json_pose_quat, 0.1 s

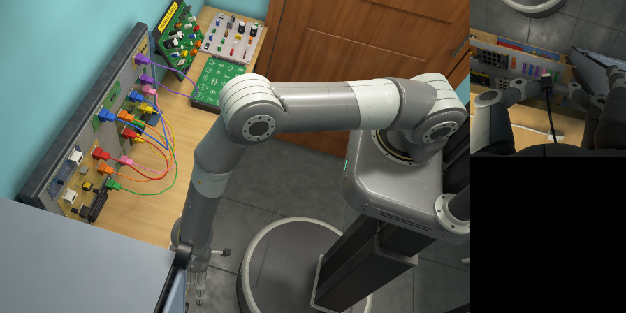R 452 279 773, -1 -8 -100, -24 97 -7, 15, tips 0 -21 158, 30 107 170, 0 17 160, -30 109 170. Base. Camera 342 651 1946, 8 -56 -83, -95 -31 11
{"arm": {"position": [0.452, 0.279, 0.773], "rotation": [0.011, 0.121, -0.992, 0.039], "gripper": 0.015, "thumb": [0.000, -0.021, 0.158], "index": [0.030, 0.107, 0.170], "middle": [0.000, 0.017, 0.160], "ring": [-0.030, 0.109, 0.170]}, "base": [0.000, 0.000, 0.000]}

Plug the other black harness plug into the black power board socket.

{"arm": {"position": [0.447, 0.279, 0.788], "rotation": [0.041, 0.120, -0.991, 0.043], "gripper": 0.000, "thumb": [0.000, -0.020, 0.157], "index": [0.030, 0.105, 0.171], "middle": [0.000, 0.013, 0.159], "ring": [-0.030, 0.113, 0.166]}}
